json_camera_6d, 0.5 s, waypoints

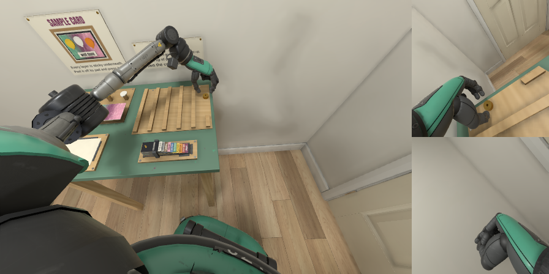R 283 -240 127, -47 -68 55, 86 -49 13, 0, tips 21 44 80, 18 46 124, 6 44 74, -10 40 66, -22 39 60. L -4 -196 619, 7 56 83, -100 8 3, 35, tips 15 -21 124, 24 -72 125, 6 -72 125, -10 -40 66, -21 -39 59. Base. Head 23 47. Camera 1244, -7 -56 -82
{"right": {"position": [0.283, -0.240, 0.127], "rotation": [-0.180, -0.540, -0.822, 0.861, -0.490, 0.133], "gripper": 0.000, "thumb": [0.021, 0.044, 0.080], "index": [0.018, 0.046, 0.124], "middle": [0.006, 0.044, 0.074], "ring": [-0.010, 0.040, 0.066], "little": [-0.022, 0.039, 0.060]}, "left": {"position": [-0.004, -0.196, 0.619], "rotation": [0.046, 0.828, -0.559, -0.997, 0.076, 0.029], "gripper": 0.035, "thumb": [0.015, -0.021, 0.124], "index": [0.024, -0.072, 0.125], "middle": [0.006, -0.072, 0.125], "ring": [-0.010, -0.040, 0.066], "little": [-0.021, -0.039, 0.059]}, "base": [0.000, 0.000, 0.000], "head": [0.396, 0.815]}

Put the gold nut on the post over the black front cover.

{"right": {"position": [0.283, -0.240, 0.126], "rotation": [-0.180, -0.540, -0.822, 0.862, -0.490, 0.133], "gripper": 0.000, "thumb": [0.021, 0.044, 0.081], "index": [0.017, 0.047, 0.124], "middle": [0.006, 0.044, 0.074], "ring": [-0.010, 0.040, 0.066], "little": [-0.023, 0.038, 0.059]}, "left": {"position": [-0.001, -0.186, 0.631], "rotation": [0.047, 0.829, -0.557, -0.997, 0.076, 0.030], "gripper": 0.035, "thumb": [0.015, -0.020, 0.124], "index": [0.024, -0.072, 0.126], "middle": [0.006, -0.072, 0.126], "ring": [-0.010, -0.040, 0.066], "little": [-0.021, -0.039, 0.059]}, "base": [0.000, 0.000, 0.000], "head": [0.396, 0.814]}
